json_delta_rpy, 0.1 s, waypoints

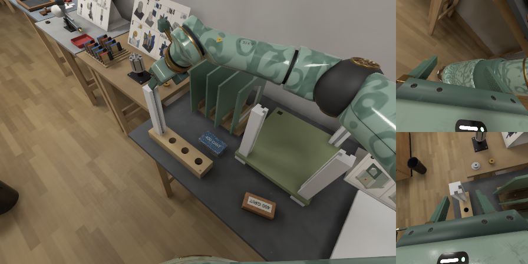R 592 87 1113, 44 45 -77, 72 -70 0, 62. L 110 351 746, 54 -57 -62, -41 -82 40, 110. Base. Head -2 52. Camera 109 -3 1476, 61 -3 -79, -4 -100 0

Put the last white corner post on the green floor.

{"right": {"position": {"x": 16.8, "y": 39.6, "z": -4.5}, "rotation": {"roll": 0.2, "pitch": -0.3, "yaw": -0.4}}, "left": {"position": {"x": 0.1, "y": -0.6, "z": 0.4}, "rotation": {"roll": -0.1, "pitch": -0.2, "yaw": -0.2}}, "base": {"forward": 0.1, "left": -0.2, "turn_left": 0.0}}
